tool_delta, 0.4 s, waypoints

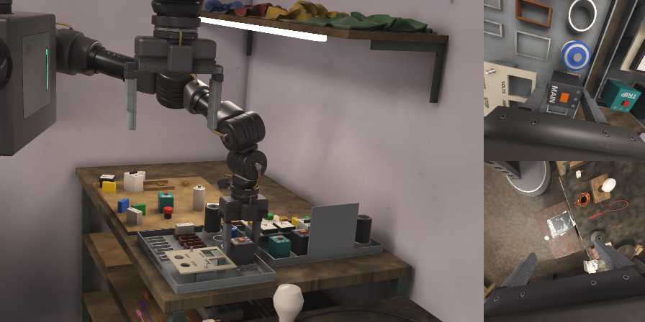R -91 180 911, 0 100 0, 95 0 30, 110. L 35 573 1412, 0 100 0, 91 0 41, 61. Camera 628, 2 25 97, 100 -7 0

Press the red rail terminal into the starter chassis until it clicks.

R500500500 L506502458500500499500
